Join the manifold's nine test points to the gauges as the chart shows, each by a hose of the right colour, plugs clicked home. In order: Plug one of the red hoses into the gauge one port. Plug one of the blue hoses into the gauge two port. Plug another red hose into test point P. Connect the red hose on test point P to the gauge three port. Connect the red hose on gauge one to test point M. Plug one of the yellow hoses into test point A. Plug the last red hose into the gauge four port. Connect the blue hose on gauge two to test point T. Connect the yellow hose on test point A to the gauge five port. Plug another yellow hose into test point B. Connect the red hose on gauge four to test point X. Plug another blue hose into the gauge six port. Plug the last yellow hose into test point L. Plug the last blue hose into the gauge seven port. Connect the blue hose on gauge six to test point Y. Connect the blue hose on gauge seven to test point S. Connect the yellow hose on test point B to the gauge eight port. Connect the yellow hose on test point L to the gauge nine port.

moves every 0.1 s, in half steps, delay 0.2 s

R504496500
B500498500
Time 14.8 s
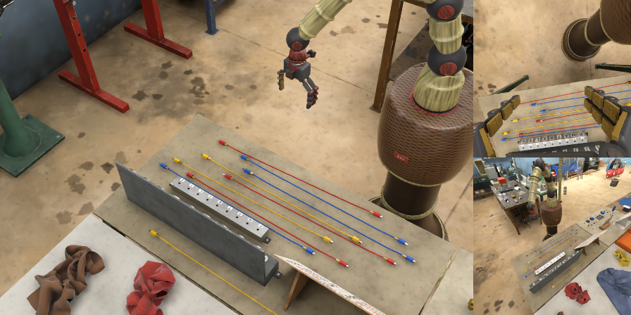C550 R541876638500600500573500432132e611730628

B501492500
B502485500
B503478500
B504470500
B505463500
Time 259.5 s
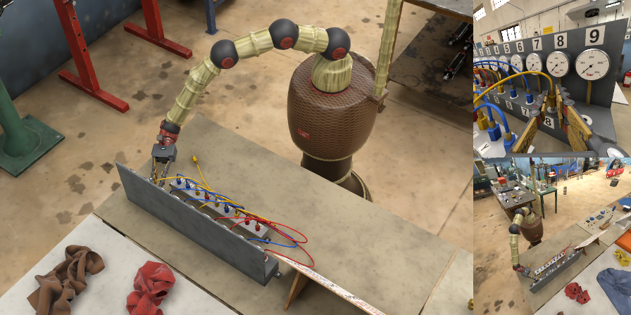C550 R404925576488509401401500512017e477837659

R510524500
R510526500
R510526500
hold
R508516500
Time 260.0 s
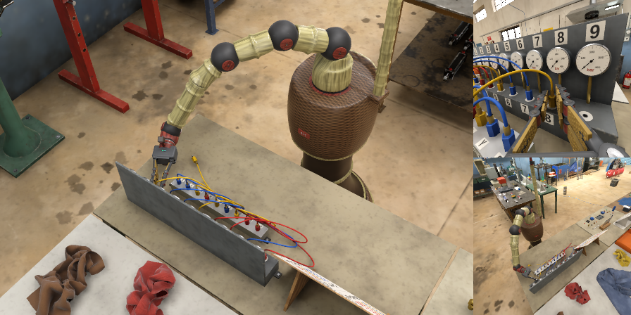C550 R404927576488507401401499512017e477840658

R506510498
R506502498
R504498498
R504494498
R504494500
hold
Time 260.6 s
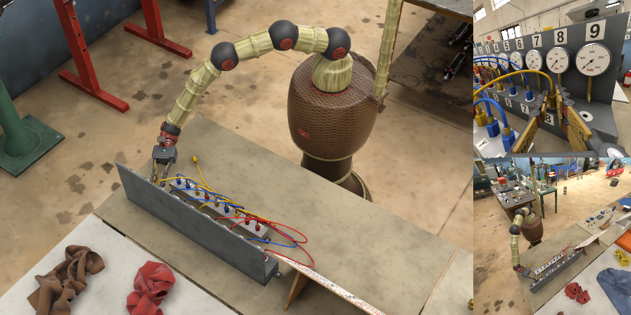C550 R404927576488509401401500512017e477839658

hold
hold
R504492500
hold
R506490500
hold
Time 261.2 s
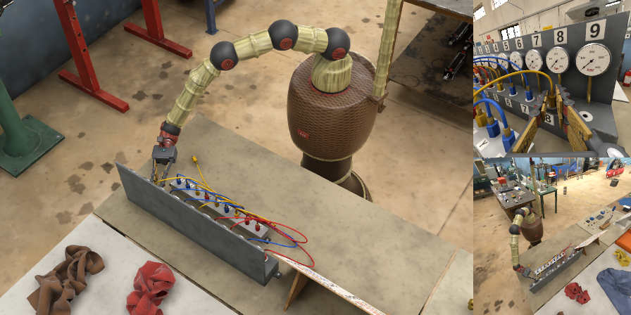C550 R404927576488510401401500512017e477838658

hold
R504494500500500500500
hold
hold
hold
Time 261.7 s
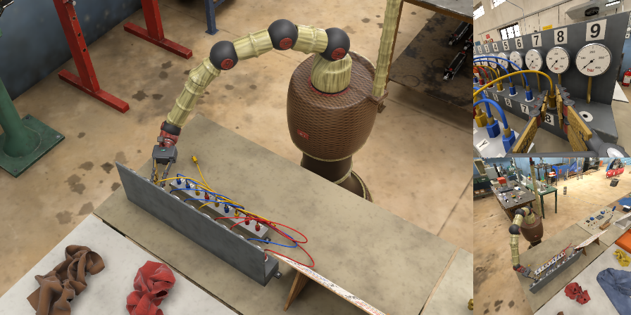C550 R404927576487510401401500513017e477837658

R502496500500500500500
hold
hold
hold
R504496500500500500511
hold
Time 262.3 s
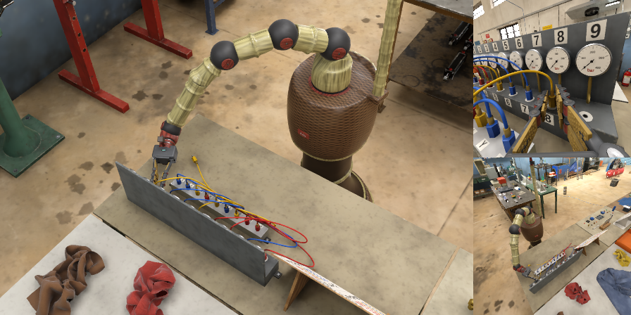C550 R404927576487510401401499513017e477838658

hold
hold
R502496500
hold
R504494506
R507490526498498500500
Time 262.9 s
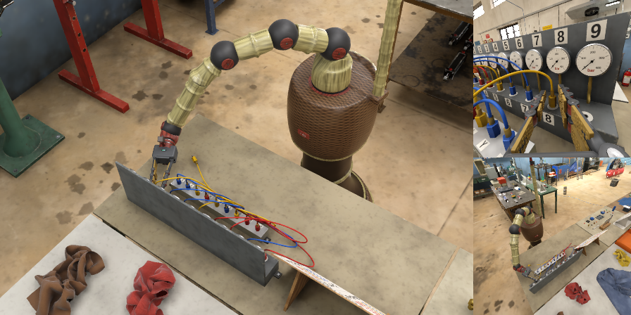C550 R404927576487510401401499513028e477838658

R513484550
R516476576504496498500
R518466594510492498500
R520456600518486498500
R524454597526478499500
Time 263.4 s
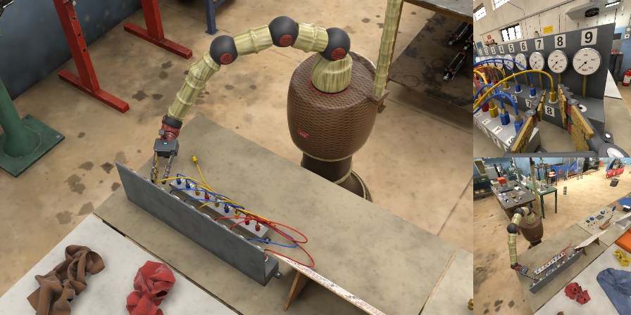C550 R406925586488511401401500512028e477834665

R526458579538470501500
R529470563548466501500
R529476547552466503500
R531484537554468507500
R533490531556470511500
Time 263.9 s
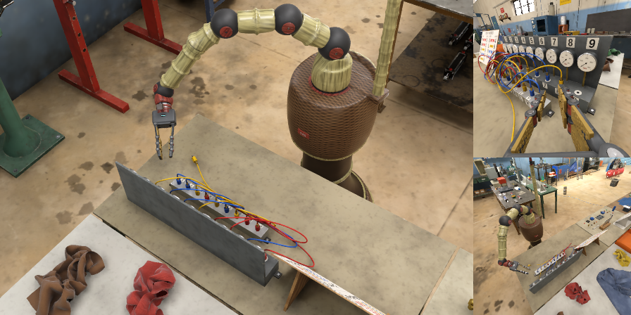C550 R411915609508538408400499491028e480814677

R535492527556472515500
R537496525556476517500
R537502525556480517500
R539506525556484519500
R539510525558488521500
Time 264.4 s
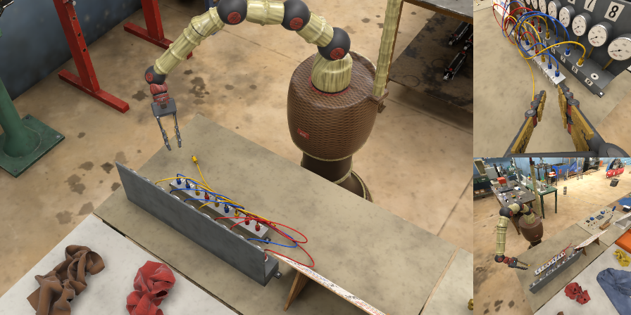C550 R420914618520579441406499467028e488794669

R541516525555492523500
R541526525553494523500
R537544523548498521500
R530558519540500517500
R518558510526500511500
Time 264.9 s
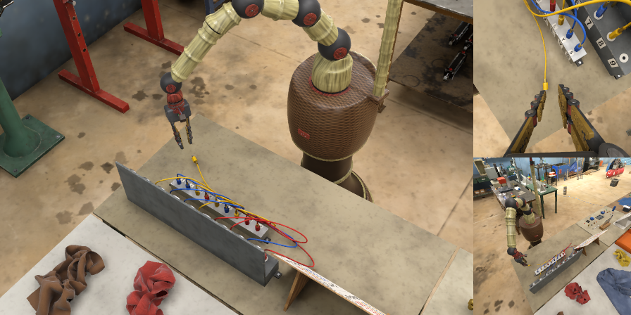C550 R430919626505599488409500458028e502781657

R510546504512498506500
R504522500
R506504500502500502500
hold
hold
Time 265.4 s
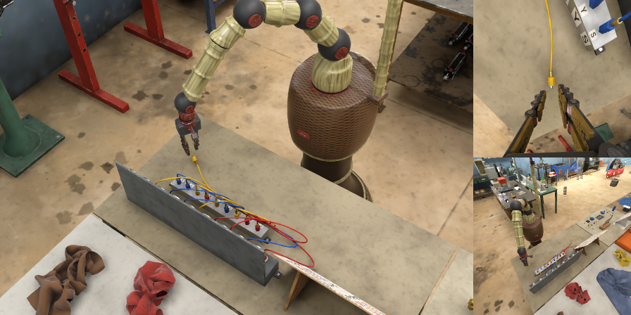C550 R434932629496600508409500458028e502785649

R502498500
hold
R500498502
R500500502
hold
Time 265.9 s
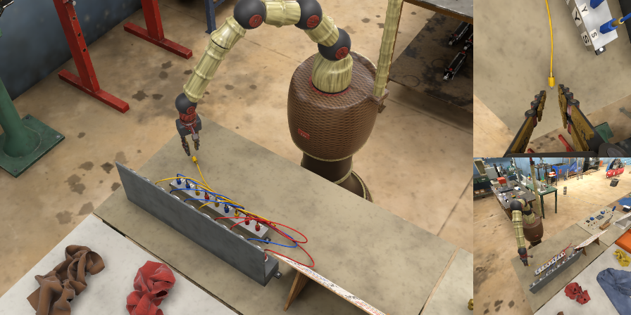C550 R434933628496600509409500458028e502785649

hold
hold
R510508482
R519522466
R521532464502498500500
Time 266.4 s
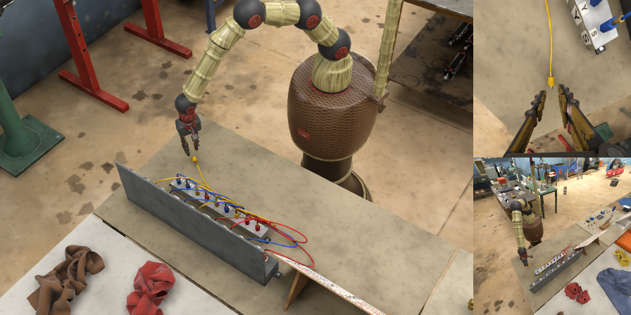C550 R434933629496600509409500458028e502786649

R517534472
R510530486
R504522496
R502514500
R504512500
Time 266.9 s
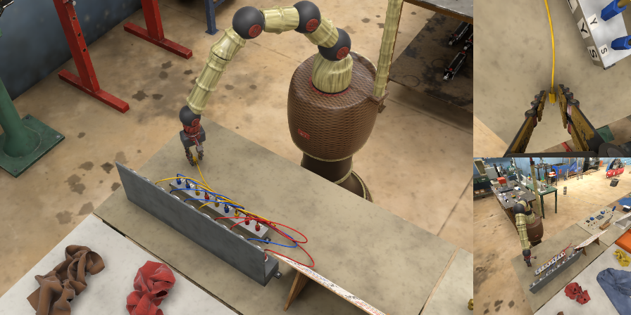C550 R437942621496599510410500457028e500792643

R504506500
hold
hold
R504498500500500500472
hold
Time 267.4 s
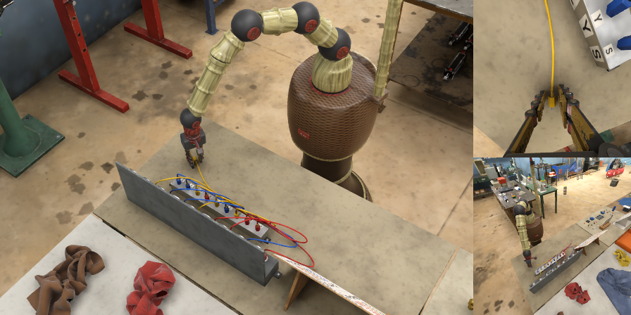C550 R437945621495599509409500457028e499794642

hold
hold
hold
hold
hold
hold
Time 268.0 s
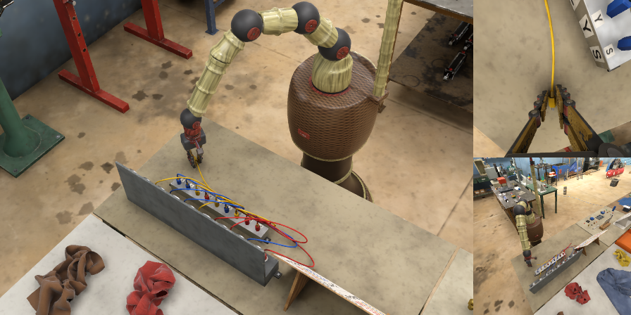C550 R437945621495599509409500458018e499794642

R502484500
R500462500498500498500
R490434498492500496500
R482412498484500494500
R466406495474500487500
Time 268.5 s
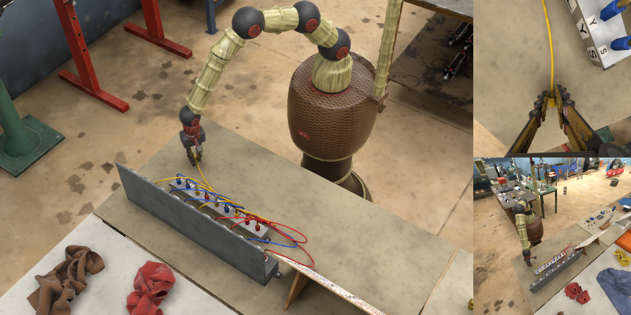C550 R437940621496600508410500457017e500791643

R454414495464502481500
R442428493454504479500
R436442491448506479500
R436456491446508479500
R438464491444510479500
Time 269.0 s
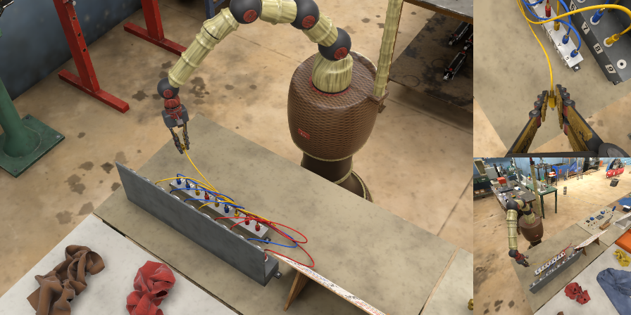C550 R426919619511597478409501459017e498785656

R442472491444516481500
R444478491444520485500
R446482489444524487500
R448488487444528489500
R450496481444532491500
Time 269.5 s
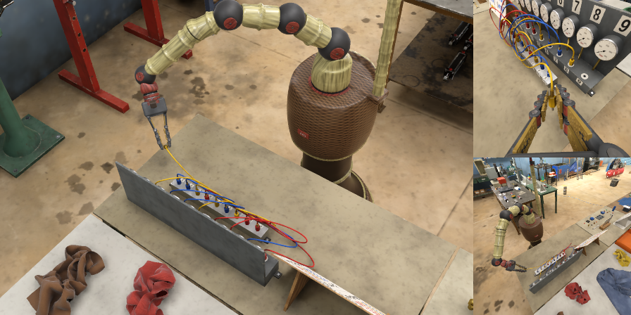C550 R409911616521572433404500470017e483802670

R453502473446534493500
R455508457448534497500
R457516437452534501500
R466526421460530501500
R476532411470522501500
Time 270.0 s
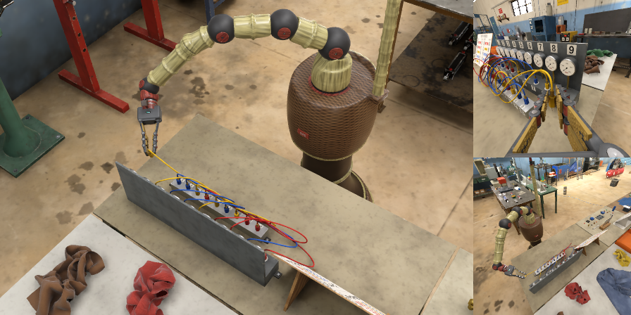C550 R395912608502530405400500498017e476822677

R484532420482516502500
R491528440492510502500
R497516466
R502506486
hold
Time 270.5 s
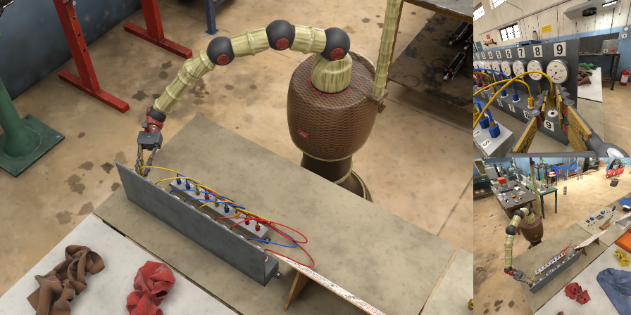C550 R390920588488511401401501512017e474839667

hold
hold
hold
R504494498
hold
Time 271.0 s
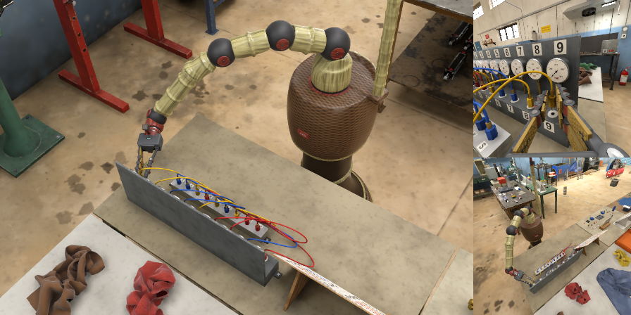C550 R390921587488511401401500512017e474841666

hold
hold
R504502500496500502500
R504508502494500502500
R506512502
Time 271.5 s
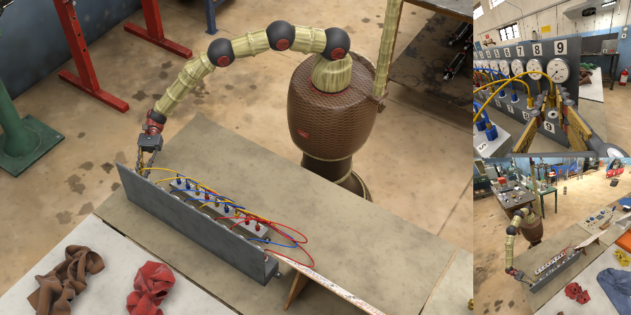C550 R390921587488511401401500512017e474841666

R504510500
R504508500
R504510500
R506512500
R508518500
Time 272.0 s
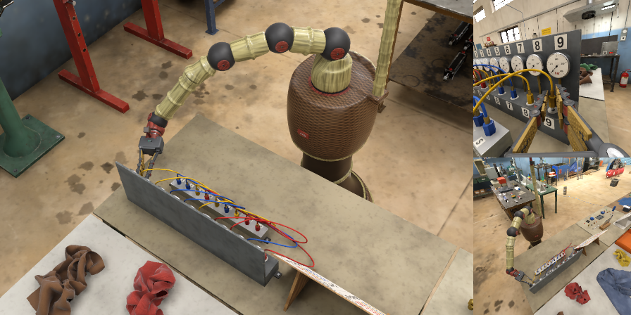C550 R390924587488508401401500512017e474845666

R508522500
R510524500
R510524498
R508524498
hold
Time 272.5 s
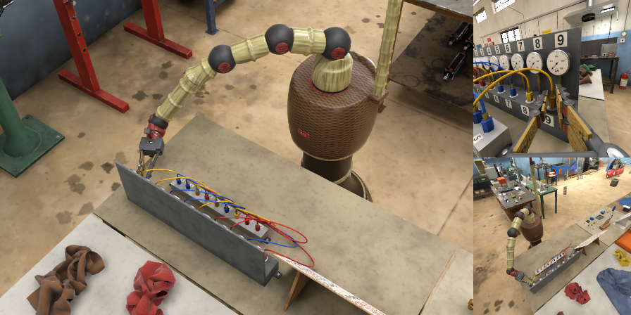C550 R390926587487506401401499513017e474849666

hold
R506508498
R506500498
R504496498
R504492498
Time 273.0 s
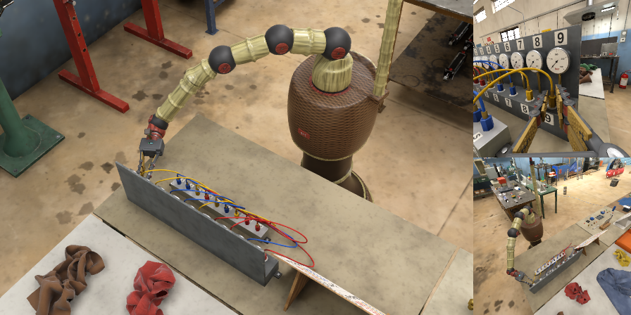C550 R390927587488507401401499512017e474850666

R504492500
hold
R504492500
hold
R504492500500500500523
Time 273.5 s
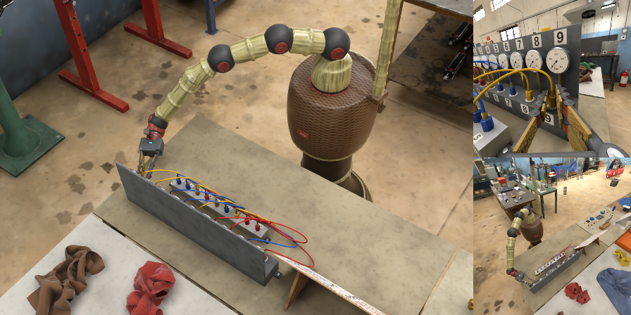C550 R390927587488509401401500512017e474848666

hold
hold
hold
hold
R502498500
hold
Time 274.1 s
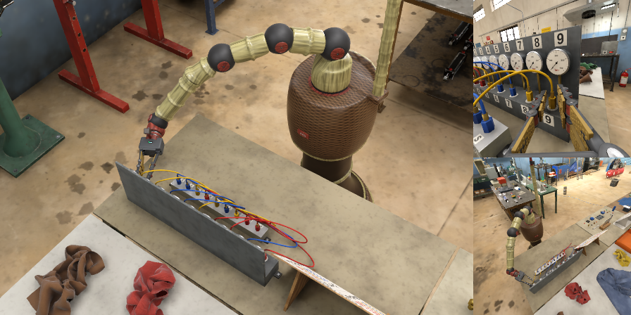C550 R390926587488509401401500512028e474847666

hold
R506496504
R507492524
R511486548
R512472574504500500500
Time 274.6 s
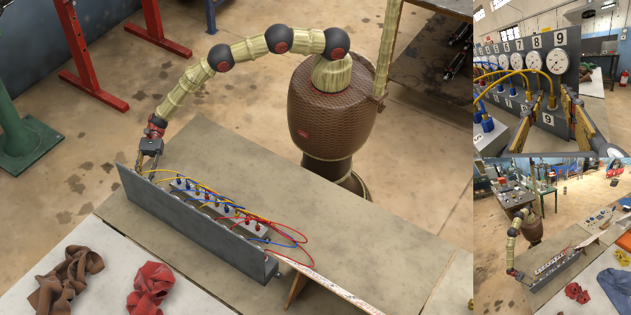C550 R390926587488509401401500512040e474847666

R516458590508498500500
R516438596512498498500
R516426592514498498500
R514416578518498498500
R513416562518498496500
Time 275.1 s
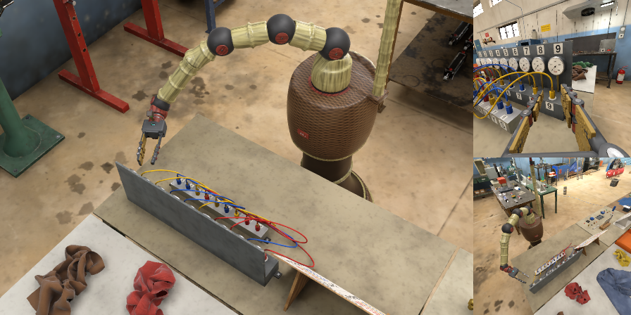C550 R392918608487514402401500513040e475833678

R507424542516498496500
R505444526512498498500
R504468510
R504488502502498500500
R502496500
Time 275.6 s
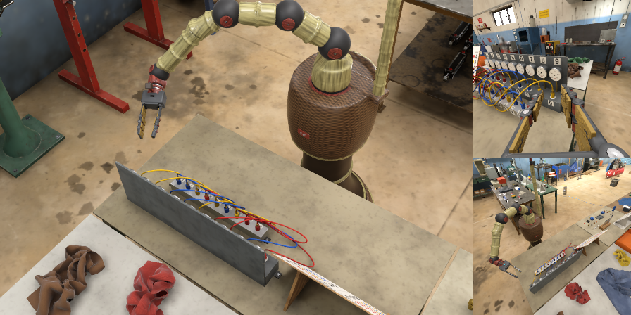C550 R394899623487528405401500513040e481810686

hold
hold
hold
R506494500
hold
R504494500
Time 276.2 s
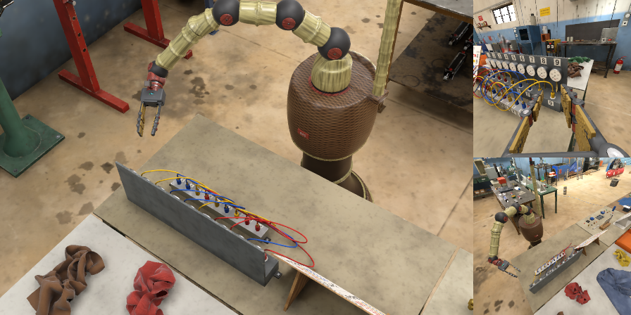C550 R394898623488529405401500512040e481809686

hold
hold
hold
hold
hold
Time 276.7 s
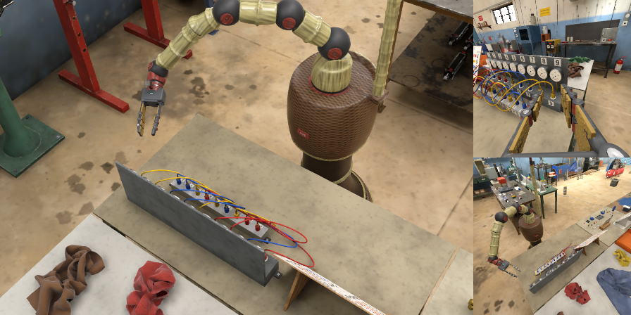C550 R395898623488529405401500512040e482808686

hold
hold
hold
hold
hold
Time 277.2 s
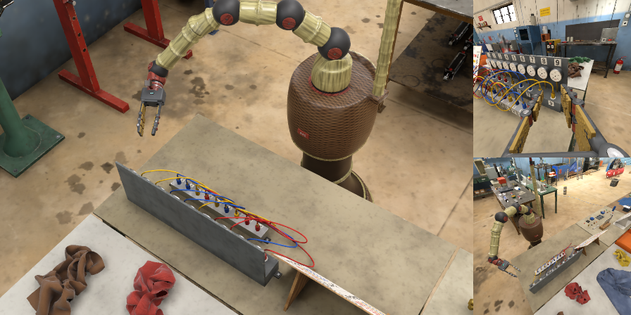C550 R395898623488529405401500512040e482808686

done
